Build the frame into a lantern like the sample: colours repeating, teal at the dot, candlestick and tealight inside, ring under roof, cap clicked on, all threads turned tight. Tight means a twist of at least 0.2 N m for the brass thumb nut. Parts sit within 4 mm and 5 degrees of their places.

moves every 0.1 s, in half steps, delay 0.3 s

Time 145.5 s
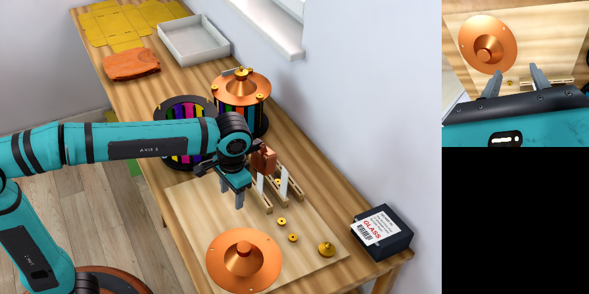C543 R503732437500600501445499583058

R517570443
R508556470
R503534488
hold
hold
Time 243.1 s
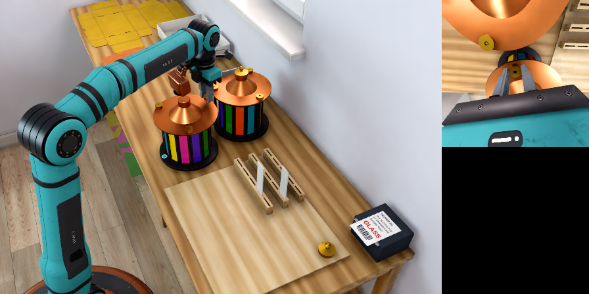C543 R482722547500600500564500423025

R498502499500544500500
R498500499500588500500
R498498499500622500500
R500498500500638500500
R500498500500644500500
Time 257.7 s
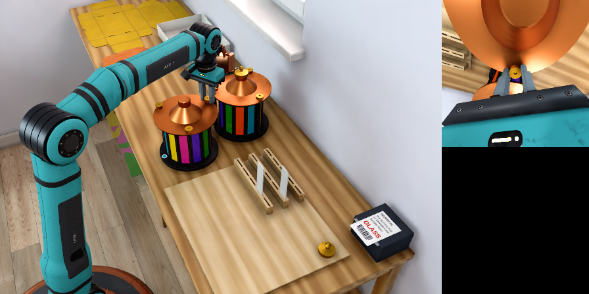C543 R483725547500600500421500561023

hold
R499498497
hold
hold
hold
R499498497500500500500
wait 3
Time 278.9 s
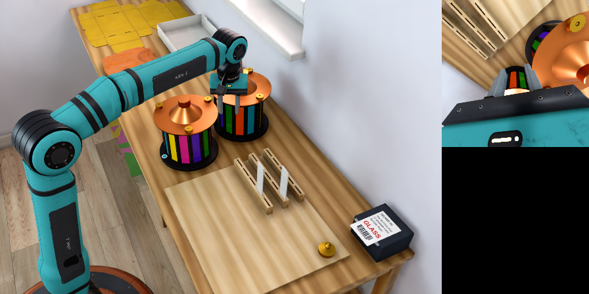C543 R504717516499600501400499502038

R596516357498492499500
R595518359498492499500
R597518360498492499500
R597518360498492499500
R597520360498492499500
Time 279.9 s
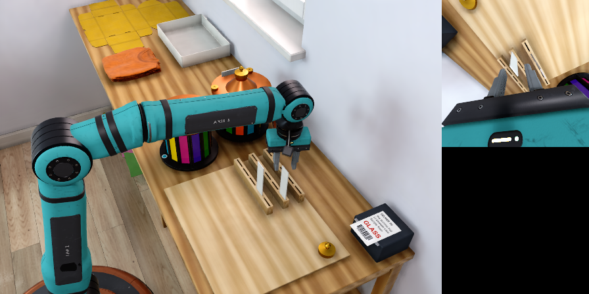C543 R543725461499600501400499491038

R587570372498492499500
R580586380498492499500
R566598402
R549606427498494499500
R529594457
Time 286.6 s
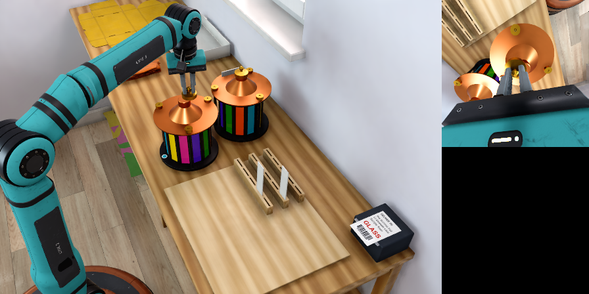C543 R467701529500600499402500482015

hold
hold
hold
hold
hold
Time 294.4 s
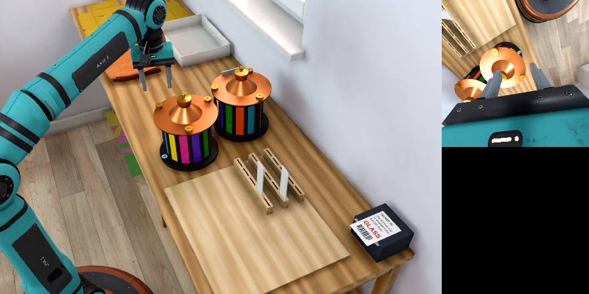C543 R449684509500600500402500483060

done
